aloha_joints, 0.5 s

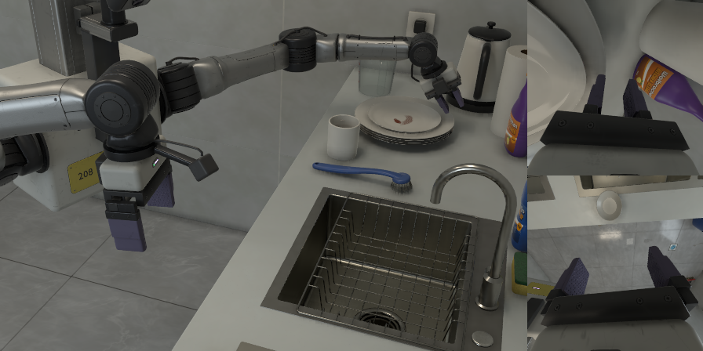R joints 134 34 -116 74 -57 97 4, 571 -261 1123, 7 3 -100, 50 -87 1, 94. L joints 111 84 -108 56 88 -60 93, 458 837 892, 48 29 -83, 71 43 56, 31. Torso joints 299. Base. Camera 1159 -672 1616, -58 63 -52, 73 68 1
[1.945, 1.474, -1.878, 0.985, 1.528, -1.051, 1.627, 0.33, 2.340, 0.601, -2.020, 1.283, -1.002, 1.694, 0.073, 1.00, 0.299, 0.000, 0.000, 0.000]

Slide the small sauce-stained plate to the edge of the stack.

[1.945, 1.476, -1.893, 0.989, 1.534, -1.038, 1.630, 0.33, 2.341, 0.600, -2.020, 1.283, -1.002, 1.694, 0.073, 1.00, 0.299, 0.000, 0.000, 0.000]
